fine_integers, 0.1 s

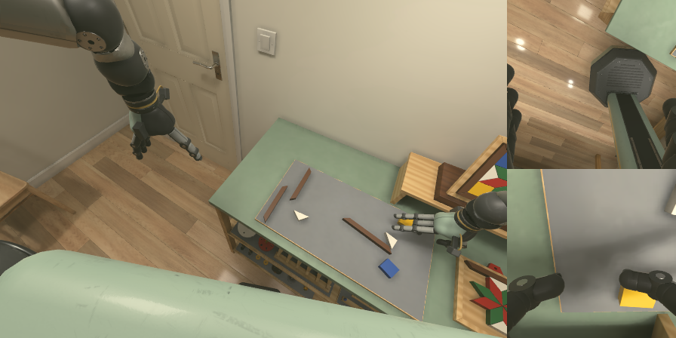R 424 -512 52, 0 1 -100, 33 94 1, 44, tips 0 -31 129, 23 102 129, 0 30 131, -23 103 129. L 427 287 321, 0 0 -100, 0 -100 0, 126, tips 0 76 145, 23 -74 147, 0 -74 147, -23 -74 147. Base. Camera 126 11 731, 57 10 -82, 17 -99 0
42391,-51236,5224,5262,30942,114,4392,0,-3138,12879,2303,10244,12929,0,3024,13084,-2303,10263,12920,42700,28671,32091,-31408,-5,39,12610,0,7572,14487,2303,-7406,14655,0,-7406,14655,-2303,-7406,14655,0,0,0

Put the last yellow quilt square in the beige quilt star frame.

45767,-49387,5429,6603,30693,98,4480,0,-3225,12917,2303,10303,12931,0,3064,13074,-2303,10292,12893,42660,28647,32115,-31419,-4,23,12610,0,7572,14487,2303,-7406,14655,0,-7406,14655,-2303,-7406,14655,-7,-5,3
